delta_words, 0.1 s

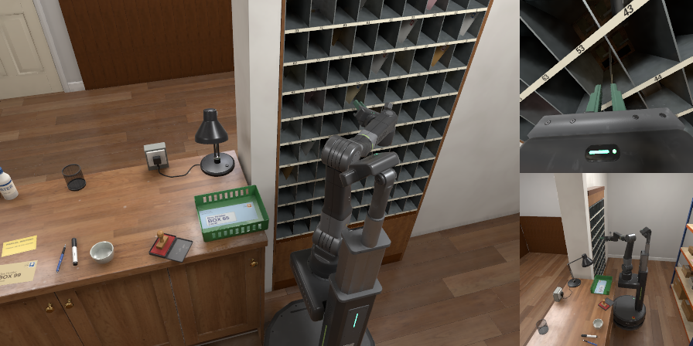R 416 991 1562, -26 0 96, 84 49 23, 16. Camera 1385, 0 66 75, 100 0 0

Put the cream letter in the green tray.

R left 1 down 12 away 33 tipaway 0
